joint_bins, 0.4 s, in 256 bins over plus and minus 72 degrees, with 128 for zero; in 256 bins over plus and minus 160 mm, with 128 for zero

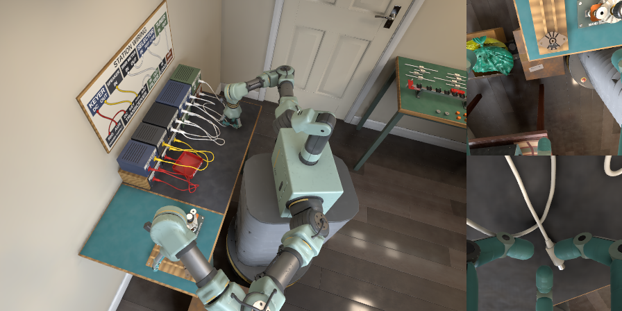R joints 121 105 -128 129 114 -108 -127, 248 -476 24, -1 0 -100, -99 -15 1, 24, tips 0 -20 133, 17 10 132, -17 10 133. L joints 120 49 -93 97 -118 136 -89, 458 280 311, 0 0 -100, 0 -100 0, 142, tips 0 82 147, 71 -41 147, -71 -41 147. Torso joints 263. Base. Camera 353 513 1190, -7 -56 -83, -100 5 5

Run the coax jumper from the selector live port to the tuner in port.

121 126 126 127 119 140 124 43 128 128 128 128 128 128 128 128 128 128 128 128 128 128 128 128 255 128 128 128 128 128 128 128 128 128 128 128 128 128
